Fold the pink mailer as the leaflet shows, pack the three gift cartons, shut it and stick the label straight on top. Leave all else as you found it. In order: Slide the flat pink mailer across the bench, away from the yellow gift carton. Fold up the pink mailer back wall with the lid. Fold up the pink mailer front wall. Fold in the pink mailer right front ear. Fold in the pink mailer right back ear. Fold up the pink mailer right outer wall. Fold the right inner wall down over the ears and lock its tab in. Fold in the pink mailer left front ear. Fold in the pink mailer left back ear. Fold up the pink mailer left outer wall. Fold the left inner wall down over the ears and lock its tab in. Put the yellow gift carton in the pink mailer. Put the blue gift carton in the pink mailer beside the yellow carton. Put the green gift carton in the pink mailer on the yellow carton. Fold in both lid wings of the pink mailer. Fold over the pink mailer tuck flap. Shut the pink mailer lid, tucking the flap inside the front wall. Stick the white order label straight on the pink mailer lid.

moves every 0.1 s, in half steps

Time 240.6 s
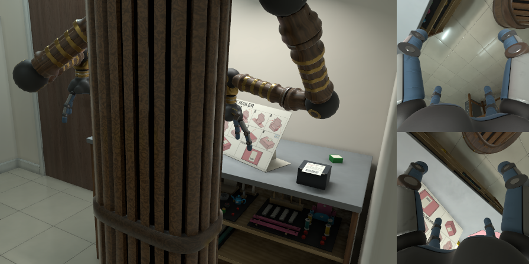C517 R537622614500600500416500555196t500390679i609500679m500609679r391500679e607559537 L372606648500600500584500445195t500610679i610500679m500390679r390500679e362546544

R501498498 L501498496
Lt500491504i495500502m500505502r505500502
Lt500455512i483498507m500517507r517499507
Lt500417508i445496512m499555512r555498512
Lt500390488i433495509m499567510r567497510
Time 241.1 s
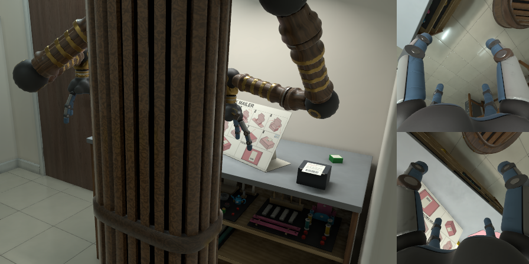C517 R537622614500600500416500555196t500390679i609500679m500609679r391500679e607559537 L372606648500600500584500445142t500568691i593498686m500407686r407499686e362546544

Lt500406472i435497503m499565503r565497503
Lt500444474i462498498m500537499r537498499
Lt500479486i493499500m500511499r511499499
Lt500494495i500500499m500500499r499500499
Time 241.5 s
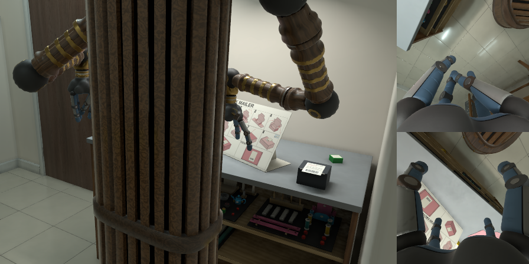C517 R537622614500600500416500555196t500390679i609500679m500609679r391500679e607559537 L372606648500600500584500445000t500477665i533495689m499466690r466496690e362546544

Lt500502501i497502491m500504490r505501490
Lt500512508i491504469m501507470r507503468
Lt500519513i498505450m501502449r504503449
Lt500516511i505503456m501497455r492503454
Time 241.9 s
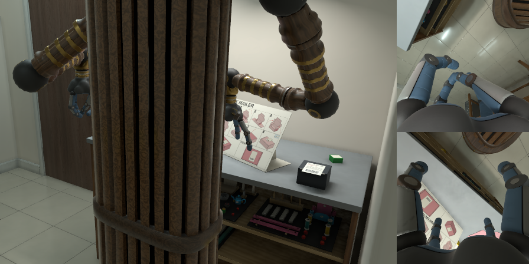C517 R537622614500600500416500555196t500390679i609500679m500609679r391500679e607559537 L372606648500600500584500445000t500481666i523498661m499466669r477499661e362546544

Li510502472m501504465
Lt500509505m500495491
L501498498i504500496m500495496r496500497
Lt500506502i502500498m500499498
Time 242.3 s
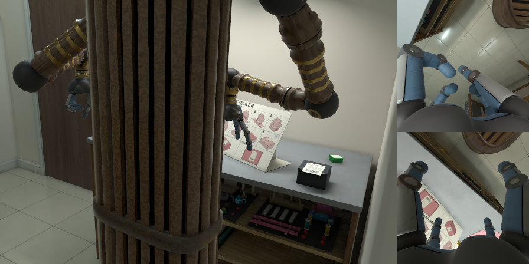C517 R537622614500600500416500555196t500390679i609500679m500609679r391500679e607559537 L372606648500600500584500445011t500498678i533500633m500468635r466500633e362546544

Lt500497497m500505502
Lt500487491m500505502
Lt500484487m500493505
Lt500486488m500493506
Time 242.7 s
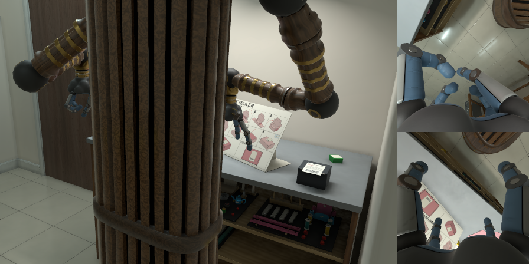C517 R537622614500600500416500555196t500390679i609500679m500609679r391500679e607559537 L372606648500600500584500445000t500489671i534500632m500470637r466500632e362546544

Lt500490490
Lt500491489m500493505
Lt500492489m500492505
Lt500494489m500492505
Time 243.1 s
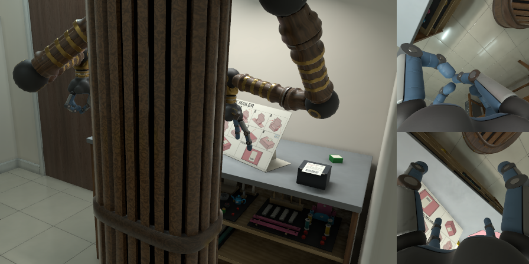C517 R537622614500600500416500555196t500390679i609500679m500609679r391500679e607559537 L372606648500600500584500445000t500476656i534500632m500460644r466500632e362546544

Lt500495489m500492504
Lt500494488m500492504
Lt500494487m500492504
Lt500495487m500491504
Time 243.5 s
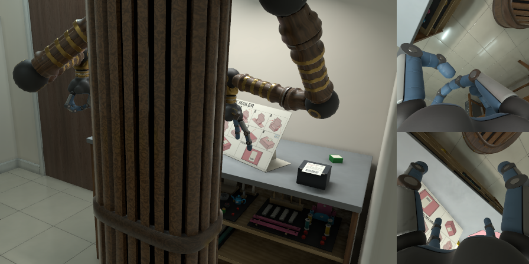C517 R537622614500600500416500555196t500390679i609500679m500609679r391500679e607559537 L372606648500600500584500445000t500469643i534500632m500450649r466500632e362546544

Lt500497488m500491503
Lt500498488m500491503
Lt500499490m500491503
L502496494t500499492m500491502
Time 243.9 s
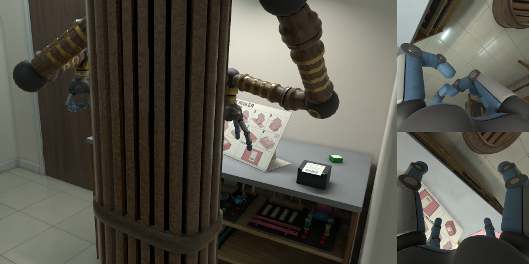C517 R537622614500600500416500555196t500390679i609500679m500609679r391500679e607559537 L372606648500600500584500445006t500466627i534500632m500440653r466500632e362546544

Lt500500495m500491502
Lt500500497m500493502
Lm500495502
Lm500496502
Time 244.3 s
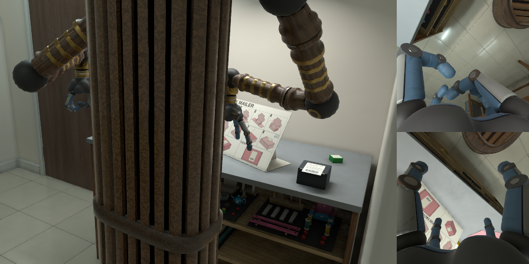C517 R537622614500600500416500555196t500390679i609500679m500609679r391500679e607559537 L372606647500600500584500445015t500465622i534500632m500431656r466500632e362546544

Rt500502501i499500500m500499500r501500500 Lm500496502
Rt500525509i491501504m500491504r509501504 Lm500497502
Rt500564512i464503511m500464511r536502511 Lm500497502
Rt500598500i439504512m499439512r561503512 Lm500497502
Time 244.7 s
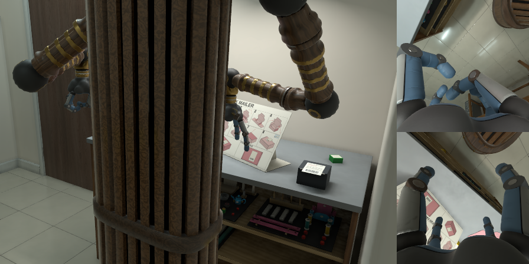C517 R537622614500600500416500555165t500416688i600501683m500600683r400501683e607559537 L372606647500600500584500445018t500465622i534500632m500427658r466500632e362546544

Rt500613472i436504507m499436507r564503507 Lm500497502
Rt500580468i458503502m499458502r542502502 Lm500497502
Rt500540477i481502499m500481499r519501499 Lm500497502
Rt500510493 Lm500497502
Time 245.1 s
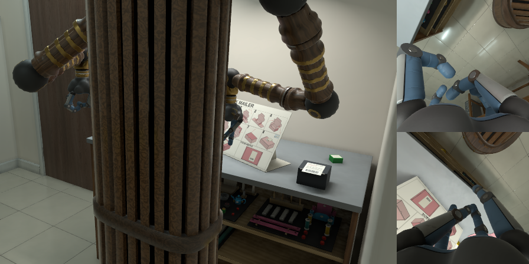C517 R537622614500600500416500555000t500526662i541505691m499541691r459504691e607559537 L372606647500600500584500445022t500465622i534500632m500424660r466500632e362546544

Rt500497503i494499495m500494496r506499496 Lm500496502
Rt500489508i489497480m500489481r512498481 Lm500496502
Rt500483512i488495457m501490457r510497458 Lm500496502
Rt500479514i501496448m501502447r498497447 Lm500496502
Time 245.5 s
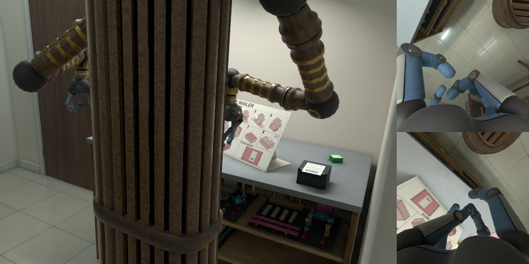C517 R537622614500600500416500555000t500523665i525503671m499531676r475502672e607559537 L372606647500600500584500445027t500466622i534500632m500419663r466500632e362546544

Rt500478513i507497465r492498464 Lm500496502
Rt500476514i509499485m501497470 Lm500496502
Rt500493503i506500497r495500497 Lm500496501
Rt500496501i503500496m500501498r498500496 Lm500496501
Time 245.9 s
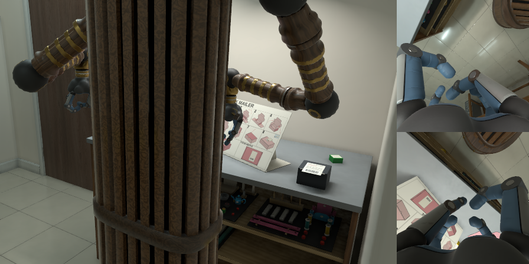C517 R537622614500600500416500555014t500501678i532500636m500534633r467500636e607559537 L372606647500600500584500445032t500466622i534500632m500414665r466500632e362546544

Rt500502497m500495502 Lm500496501
Rt500516488m500495502r499500497 Lm500496501
Rt500519485m500502504 Lm500496501
Rt500518484m500507505 Lm500496501
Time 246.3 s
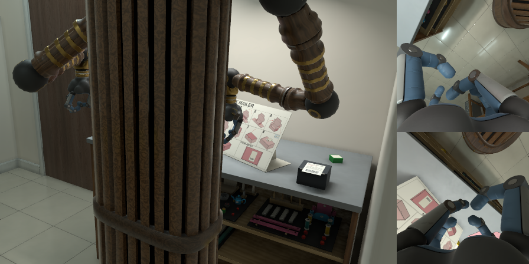C517 R537622614500600500416500555000t500513668i534500632m500531635r466500632e607559537 L372606647500600500584500445036t500465622i534500632m500410667r466500632e362546544

Rt500511487m500507505 Lm500496501
Rt500508489m500507505 Lm500496501
Rt500507488m500507505 Lm500496501
Rt500506488m500507505 Lm500496501
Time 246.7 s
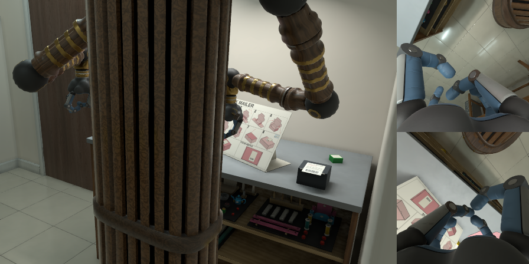C517 R537622614500600500416500555000t500525654i534500632m500540641r466500632e607559537 L372606647500600500584500445041t500465622i534500632m500405668r466500632e362546544

Rt500506488m500508505 Lm500496501
Rt500507486m500508504 Lm500496501
Rt500506486m500508504 Lm500496501
Rt500504487m500508504 Lm500496500
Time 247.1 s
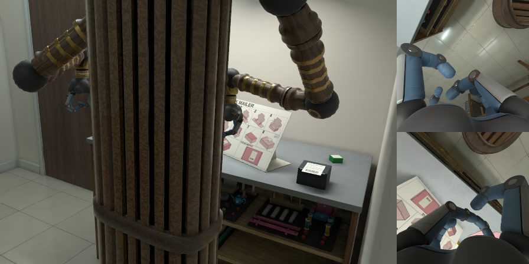C517 R537622614500600500416500555000t500532639i534500632m500549646r466500632e607559537 L372606647500600500584500445046t500465622i534500632m500400669r466500632e362546544

Rt500503487m500508503 Lm500495500
Rt500501490m500509503 Lm500495500
Rt500501492m500509503
R502498494t500500495m500509503 Lm500496500
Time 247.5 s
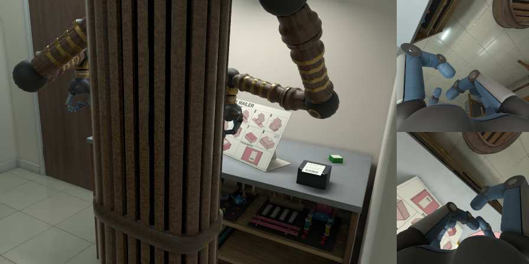C517 R537622614500600500416500555005t500535625i534500632m500559650r466500632e607559537 L372606647500600500584500445052t500466622i534500632m500394669r466500632e362546544

Rt500500497m500507503 Lm500496500
Rm500505503 Lm500496500
Rm500504503 Lm500496500
Rm500504503 Lm500496500
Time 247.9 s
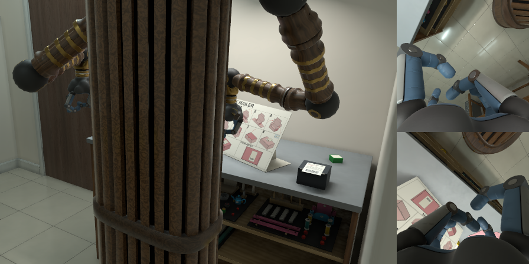C517 R537622613500600500416500555013t500535622i534500632m500567654r466500632e607559536 L372606647500600500584500445056t500466622i534500632m500390669r466500632e362546544

Rm500504502 Lm500496500
Rm500504502 Lm500496500 B500501500
Rm500504502 Lm500496499 B500504500
Rm500503502 Lm500496499 B500509500
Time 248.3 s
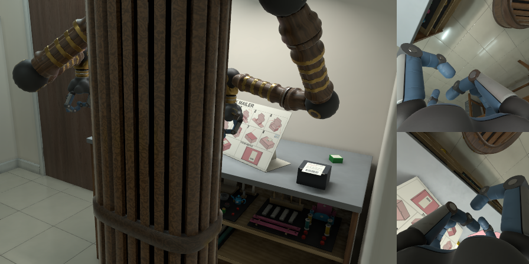C517 R537622614500600500416500555017t500535622i534500632m500571657r466500632e607559537 L372605648500600500584500445061t500465622i534500632m500385669r466500632e362546544

R499498498m500503502 Lm500495499 B499514501
Rm500503502 L496500499 B499518501
Rm500503502 Lm500496499 B499521501
Rm500503502 Lm500496499 B499525501
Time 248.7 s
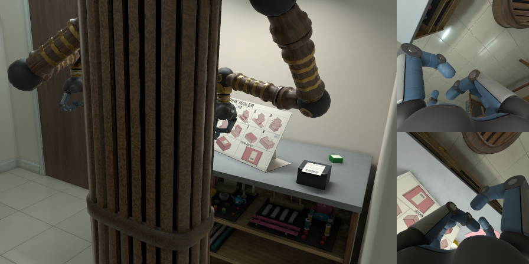C517 R530622618500600500416500554020t500535622i534500632m500575659r466500632e600559541 L364606651500600500584500446066t500465622i534500632m500380668r466500632e355546548

Rm500503502 Lm500496499 B498529501
Rm500503502 Lm500496499 B498533502
Rm500504502 Lm500496499 B498536502
Rm500504502 Lm500496499 B499540502
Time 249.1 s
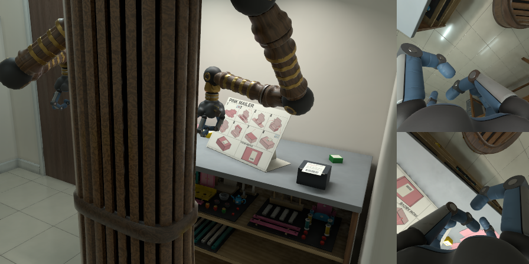C517 R517622625500600500416500554024t500535622i534500632m500579662r466500632e587559549 L352605658500600500584500446070t500465622i534500632m500375667r466500632e342546554

Rm500504502 Lm500496499 B498543502
Rm500504502 Lm500496499 B498545502
Rm500504502 Lm500496498 B498548502
Rm500504502 Lm500496498 B498550502
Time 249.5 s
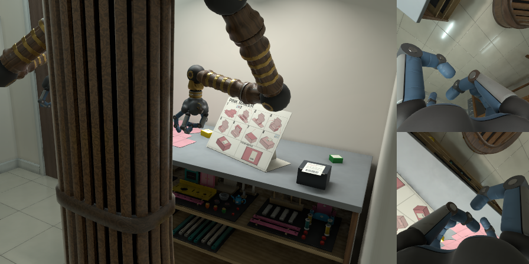C517 R499622635500600500415500553030t500535622i534500632m500584664r466500632e570559560 L333605667500600500585500447076t500466622i534500632m500370665r466500632e325546564

Rm500504501 Lm500496498 B497552503
Rm500504501 B497553503
Rm500504501 Lm500496498 B498555502
Rm500504501 Lm500496498 B498556502
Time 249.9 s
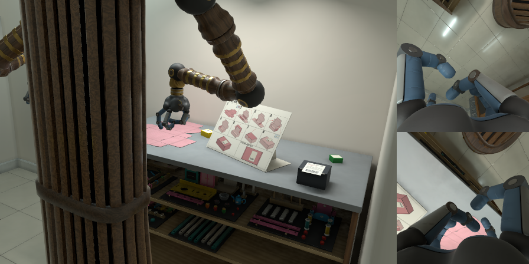C517 R477622647500600500415500553034t500535622i534500632m500588666r466500632e549559572 L311605678500600500585500447079t500466622i534500632m500367664r466500632e304546574

Rm500504501 Lm500496498 B497556503
Rm500504501 Lm500496498 B497556503
Rm500504501 Lm500496498 B497557503
Rm500504501 B497557503
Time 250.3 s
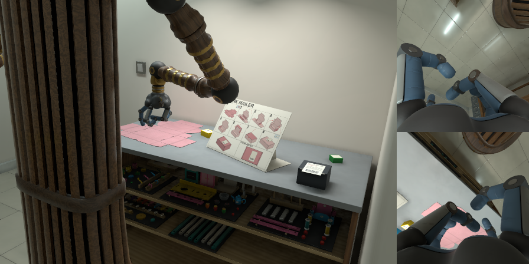C517 R454622660500600500415500552038t500535622i534500632m500593667r466500632e526559585 L288605689500600500585500448084t500465622i534500632m500362661r466500632e281546585

Rm500504501 Lm500498499 B498556503
Rm500504501 B498554502
Rm500504501 B497553502
Rm500504501 B497552502
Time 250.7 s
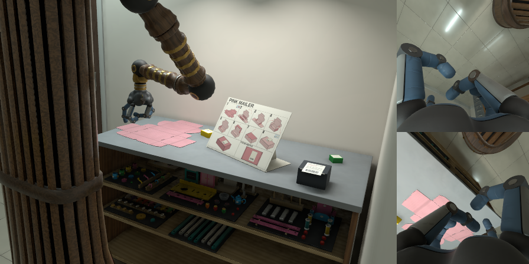C517 R431622672500600500414500551044t500535622i534500632m500598668r466500632e505559598 L265606700500600500586500449086t500465622i534500632m500360660r466500632e259546596

Rm500504501 B498550503
Rm500504500 B498547503
Rm500505500 B498545502
Rm500505500 B498542501
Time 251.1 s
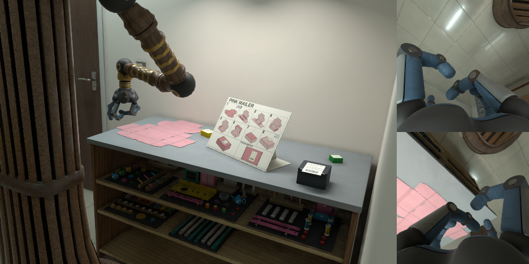C517 R412622683500600500414500551048t500535622i534500632m500603669r466500632e485559609 L245606709500600500586500449086t500465622i534500632m500360660r466500632e240546605

B498539502
Rm500504500 B498535502
Rm500504500 B499532501
Rm500504500 B499529501
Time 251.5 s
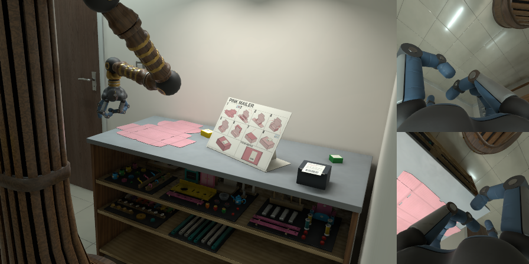C517 R397622690500600500414500550054t500535622i534500632m500608669r466500632e471559617 L230606716500600500586500450086t500466622i534500632m500360660r466500632e226546612

Rm500504500 B499525501
Rm500504500 B499521501
Rm500504500 B499516501
Rm500504500 B499512501
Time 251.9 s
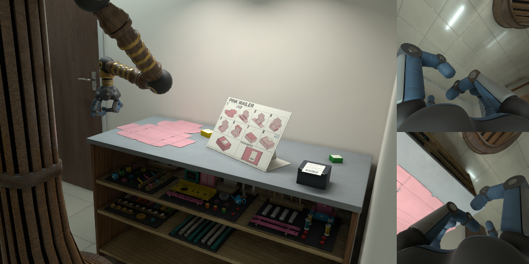C517 R388622695500600500413500550059t500535622i534500632m500613669r466500632e462559622 L221606720500600500587500450086t500466622i534500632m500360660r466500632e217546616

Rm500504499 B500508500
Rm500505499
Rm500505499
hold
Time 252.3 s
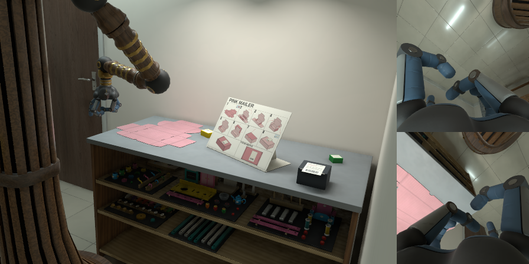C517 R386622696500600500413500550064t500535622i534500632m500618668r466500632e461559623 L220605721500600500587500450086t500465622i534500632m500360660r466500632e215546617

Rm500504499
Rm500504499
Rm500504499
Rm500504499
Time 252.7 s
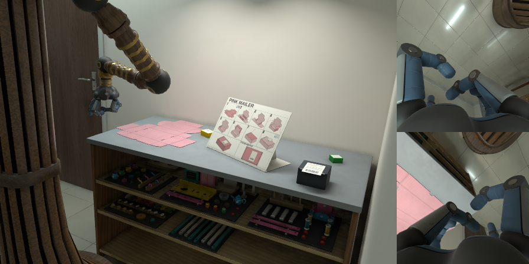C517 R386622696500600500413500550069t500535622i534500632m500623667r466500632e460559623 L220605721500600500587500450086t500465622i534500632m500360660r466500632e215546617

Rm500504499
Rm500504499
Rm500504499
Rm500504499
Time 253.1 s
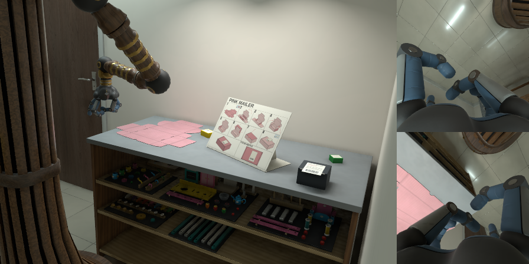C517 R386622696500600500413500550074t500535622i534500632m500628666r466500632e460559623 L220605721500600500587500450086t500465622i534500632m500360660r466500632e215546617

R501492498m500504498e497492503 L501492498e499494504
R501478498m500504498e497478503 L501478498e499480504
R501464496m500505498e499464504 L501462496e499464504
R501452496e499458504 L501450496e499458504
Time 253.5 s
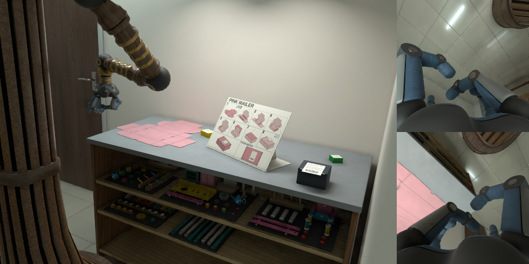C517 R386618696500600500413500550079t500535622i534500632m500633664r466500632e461555623 L220601721500600500587500450086t500466622i534500632m500360660r466500632e215542617

R501448496m500504498e498456506 L501446496e498456506
R501452498m500504498e498456506 L501452496e498458506
R501458498m500504497e496458505 L501458498e499460504
R501462498e497460503 L501462498e501460504
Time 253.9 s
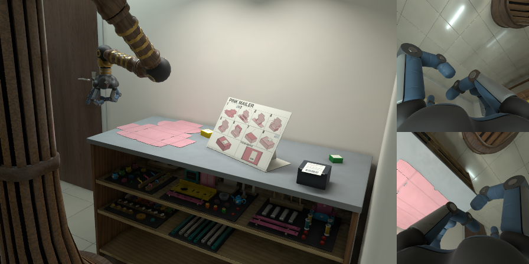C517 R386607696500600500413500550084t500535622i534500632m500638662r466500632e461546623 L220590721500600500587500450086t500466622i534500632m500360660r466500632e215532617

R499472496e496462501 L501470498e503464503
R499488496e496478501 Le503480503
hold
hold
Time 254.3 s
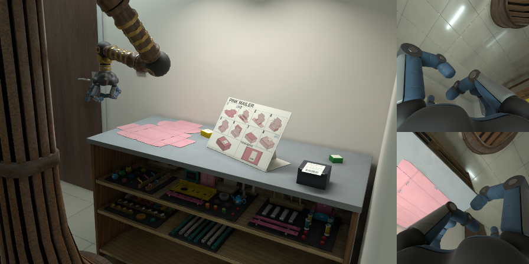C517 R386604696500600500413500550083t500535622i534500632m500638662r466500632e460541623 L220587721500600500587500450086t500465622i534500632m500360660r466500632e216528617

hold
hold
E498500
E483503
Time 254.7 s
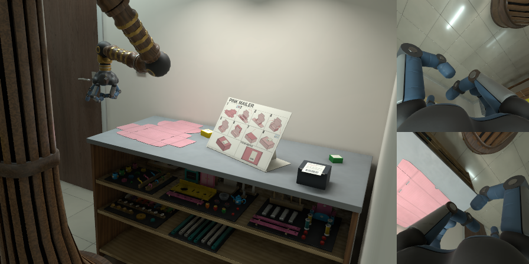C517 R386604696500600500413500550083t500535622i534500632m500638662r466500632e460541623 L220587721500600500587500450086t500465622i534500632m500360660r466500632e215528617

E454509
E420515
E392520
E376523
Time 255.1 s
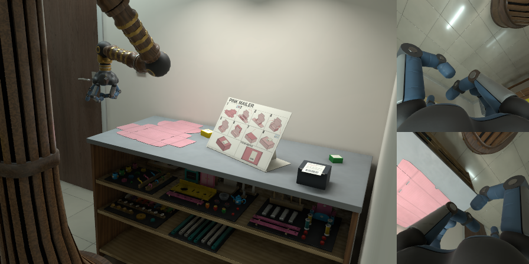C517 R386604696500600500413500550083t500535622i534500632m500638662r466500632e460541623 L220587721500600500587500450086t500465622i534500632m500360660r466500632e215528617

E375524
E390521
E420515
R501498497
